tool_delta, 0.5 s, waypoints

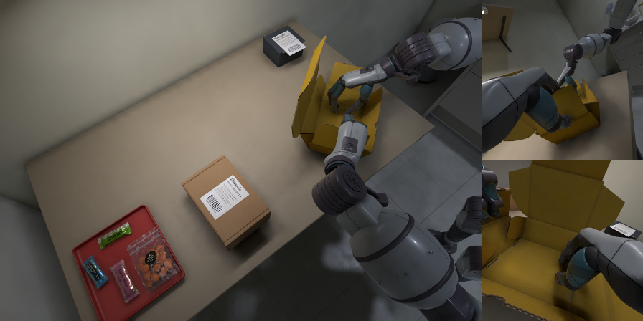R 317 752 575, -20 93 -30, -94 -9 34, 24, tips 23 37 152, 30 83 154, 6 81 152. L 268 661 389, 17 86 48, -26 51 -82, 38, tips 22 -29 153, 30 -88 155, 6 -88 154. Base. Camera 776, -4 89 45, 100 4 0

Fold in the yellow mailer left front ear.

R500501501500500500505t498496501i500500500m499503503 L498500502501500500501t500500501i500500500m500500500 B500500500
